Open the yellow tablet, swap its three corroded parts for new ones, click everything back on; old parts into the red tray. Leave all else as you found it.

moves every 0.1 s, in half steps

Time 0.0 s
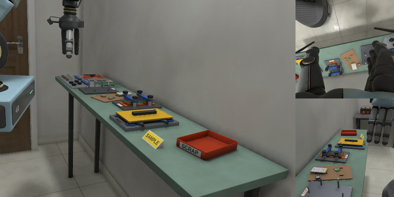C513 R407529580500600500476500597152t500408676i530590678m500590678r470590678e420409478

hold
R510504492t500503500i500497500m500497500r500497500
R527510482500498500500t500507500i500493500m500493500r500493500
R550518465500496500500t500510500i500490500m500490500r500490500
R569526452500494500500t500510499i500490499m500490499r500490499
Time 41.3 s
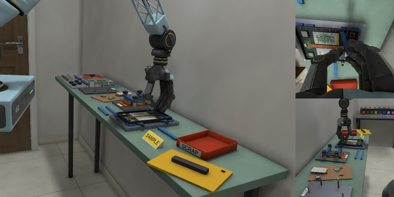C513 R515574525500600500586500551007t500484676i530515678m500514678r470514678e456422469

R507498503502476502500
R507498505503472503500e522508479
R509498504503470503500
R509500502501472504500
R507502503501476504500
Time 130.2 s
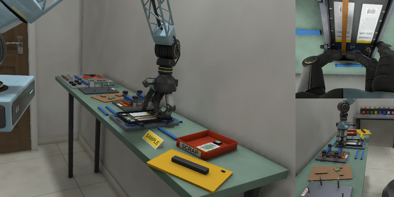C513 R520582521500600501452499587009t500480659i530601673m500512660r470600673e477433449

R502500498t500497499i500514491m500507500r500514492
Rt500500499i500520486r500516490
Rr500517488
Rr500511491
Ri500504497
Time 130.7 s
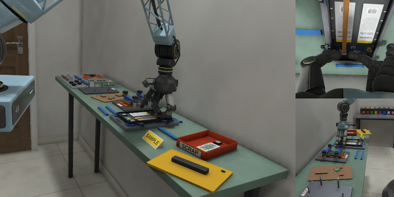C513 R520582520500600500452500588018t500478657i530622659m500519660r470622659e477433449

Rr500502498
Rr500505496
hold
Rr500503497
hold
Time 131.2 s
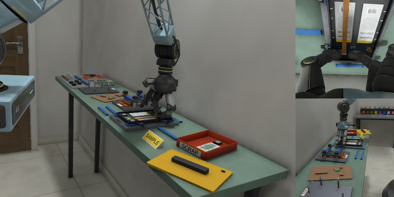C513 R520582520500600500452500588018t500478658i530624657m500519660r470624657e477433450

hold
R498482498t500501500m500499500
R491464496
R464458487
R433466476
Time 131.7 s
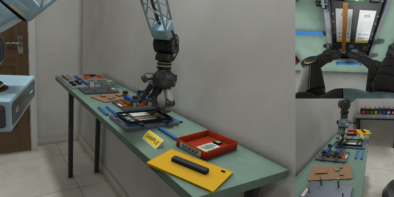C513 R517576519500600500452500587016t500479657i530624657m500519660r470624657e473429447

R409480467
R398494463
R393506462
R398512463
R422516470
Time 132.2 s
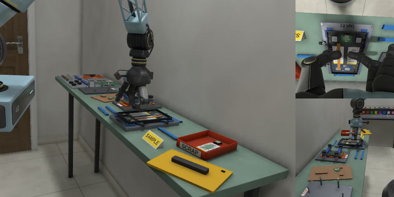C513 R491575510501600500452501587016t500479657i530624657m500518660r470625657e458416445

R451520480
R477516491
R493506497
hold
hold
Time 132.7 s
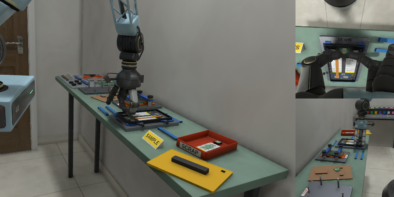C513 R484578508500600500452500588016t500479657i530624657m500518660r470625657e456415446

R500500500
hold
hold
R500512500
R498524500
R498526500
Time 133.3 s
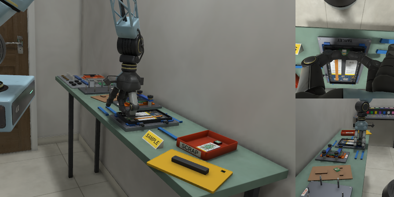C513 R484580508500600500452500587016t500479657i530624657m500518660r470625657e458416448

R500520498
R500510498
hold
hold
Rt500501500m500499500
Rt500504500m500495500
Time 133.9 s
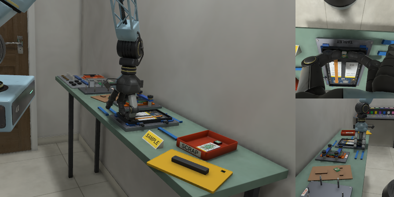C513 R484583508500600500452500588014t500479658i530624657m500517660r470625657e459418449

hold
Rt500504500m500495500
Rt500504500m500495500
Rt500499500m500495500
Rt500502499m500496498r500499501
Rt500507495i500495504m500488492r500494505
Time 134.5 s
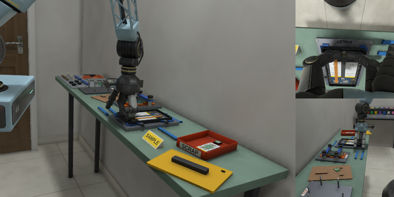C513 R484583508500600500452500587006t500482658i530624657m500512661r470624657e459418449

Rt500513492i500493506m500480486r500493506
Rt500514491i500492506m500478484r500492506
Rt500515491i500492506m500476484r500492506
Ri500492506r500492506
Ri500492505r500492505
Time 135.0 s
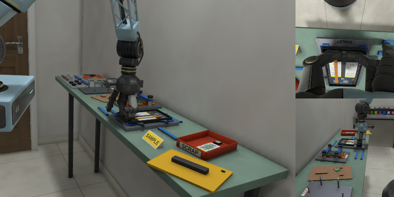C513 R484583508500600500451500587006t500483658i530612667m500512661r470612667e459418449

Rt500515491i500492505r500492505
Ri500492505r500492505
Ri500492505r500492505
Ri500492505r500492504
R500500500
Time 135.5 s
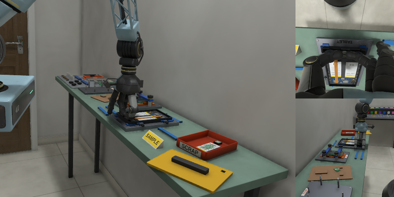C513 R484583508500600500451500587006t500483658i530600675m500512661r470599674e459418449

R500498500i500497501r500495502
R502496500499500504500
R502496500495500507500
R502496500496500509500i500497501r500498501
R502496502496500509500
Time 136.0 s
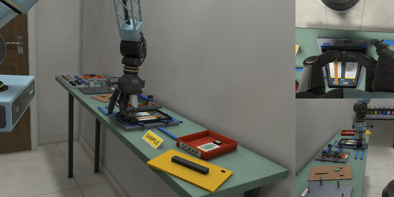C513 R484582508495600497451500587006t500483658i530596676m500512661r470595676e461419448

R502496502496500509500
R502496502494500510500
R502496502494500510500
R502498500496500509500
R502498500496500509500
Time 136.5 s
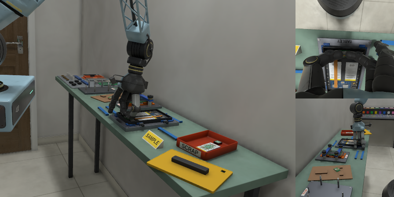C513 R484582508486599492451500587006t500483658i530595676m500512661r470595676e467423447

R500498500494500510500
R500498502494500510500
R500496500495500507500
R498496498497500505500
R493494497499500504500
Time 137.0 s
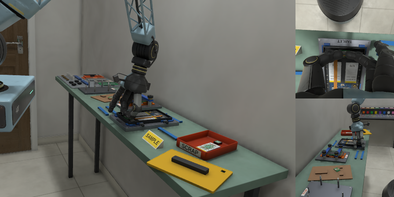C513 R484581508479597488451500587006t500483659i530595676m500512661r470595676e470426447

R491492496
R490490494500500500500
R493488495503500495500
R498488498506500489500
R502490498510500481500
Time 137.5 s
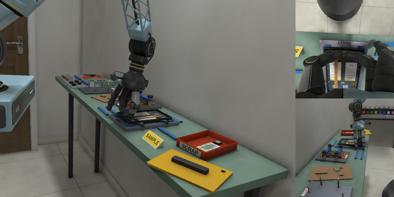C513 R483579507484598491451500587006t500483659i530595676m500512661r470595676e467423445

R502492500513500477500
R502494502513500477500
R503496503512500481500
R502498502508500488500
hold
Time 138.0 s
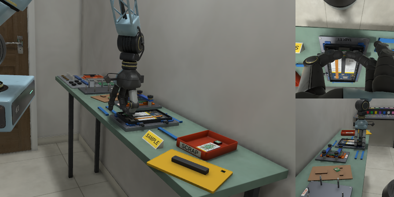C513 R484578508500600500451500587006t500483659i530595676m500512661r470594676e457415446

hold
hold
R511486494500506500500t500513492m500478485
R524476487500514500500t500512493m500480487
R537478480502522502500t500511493m500481487
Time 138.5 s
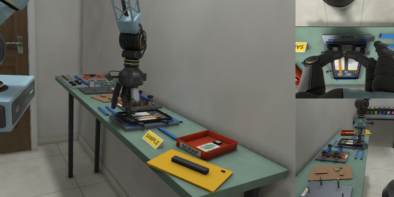C513 R487575506500600501457500590006t500483659i530595676m500512661r470594676e455414444

R545490474504526501500m500483488
R553498472506530499500t500510494m500483489
R557502469506534499500m500484489
R558502467506536499500m500484490
R560502466506536499500t500509494m500485490
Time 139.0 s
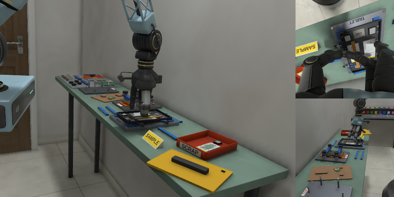C513 R502575498501600506486495599006t500483659i530595676m500512661r470594676e457415438

R558502467505534497500
R558502467505534497500
R560502466506536499500
R561500468508536498500
R558502467505534497500m500486492
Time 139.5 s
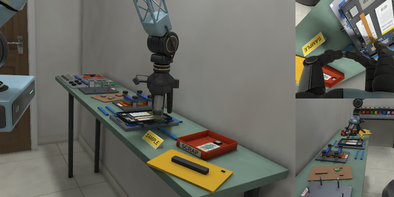C513 R517575489505599510519489598006t500482659i530595676m500511660r470594676e460416434

R557502469505534497500
R558502467506534499500
R560502466506536499500
R558502467505536497500
R557502471505534497500
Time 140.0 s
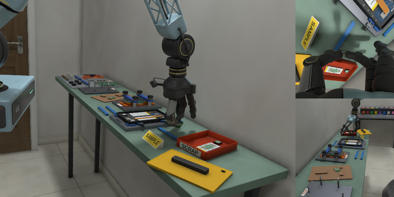C513 R533576481510599513549484586006t500482659i530595676m500512660r470594676e464419431

R558502467505534497500
R558502467506534499500
R555502470506536499500
R551502472505534497500
R542502476505526497500t500510494
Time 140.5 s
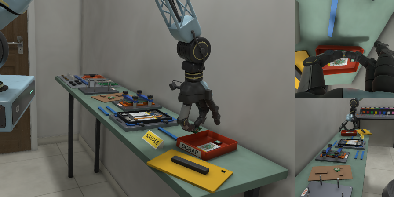C513 R548577473516598514572479566006t500482659i530595676m500512660r470594676e468422430

R535500482503518497500
R520500487
hold
hold
hold
hold
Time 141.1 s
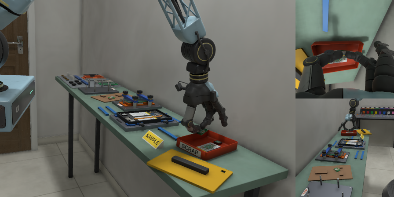C513 R551577471517597514576478561006t500482659i530595676m500512660r470594676e469423429

R502512500
R502526500
R502536502
R500534500
R498528500
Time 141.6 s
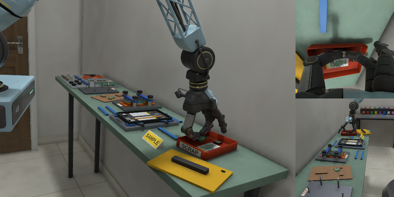C513 R552584471517597514576478561006t500482659i530595676m500512660r470594676e473426430

R498520500t500508495m500490494
R500510500t500503498m500496498
Rt500499500m500501500
hold
Rt500498501m500501500
